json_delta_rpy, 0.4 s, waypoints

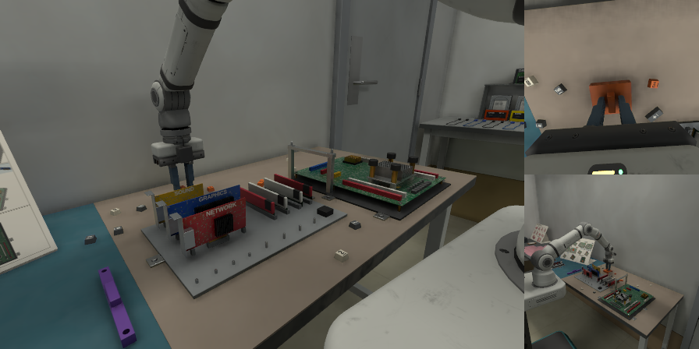R 720 112 29, 0 0 -100, 12 -99 0, 24. Base. Camera 83 274 268, 81 -50 -32, -54 -84 -3

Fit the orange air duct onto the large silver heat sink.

{"arm": {"position": {"x": 0.1, "y": 0.0, "z": -0.7}, "grip": 0.00}, "base": {"forward": 0.2, "left": 0.0, "turn_left": 0.0}}
